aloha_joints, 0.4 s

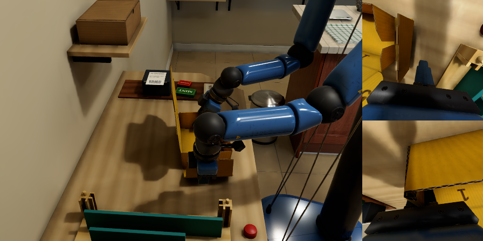R joints -19 5 89 -15 -66 28, 563 -100 28, 52 -6 -85, 10 100 -1, 14. L joints 9 31 64 13 -99 -13, 608 247 79, -2 -23 -97, 10 97 -23, 0. Torso joints 831. Base. Camera 771 907 755, -12 -81 -57, -99 15 0
[0.153, 0.550, 1.124, 0.225, -1.729, -0.226, 0.00, -0.340, 0.090, 1.551, -0.258, -1.145, 0.484, 0.14, 0.831, 0.000, 0.000, 0.000]

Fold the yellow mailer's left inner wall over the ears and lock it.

[0.175, 0.575, 0.947, 0.404, -1.637, -0.265, 0.00, -0.346, 0.089, 1.538, -0.276, -1.129, 0.500, 0.12, 0.831, 0.000, 0.000, 0.000]
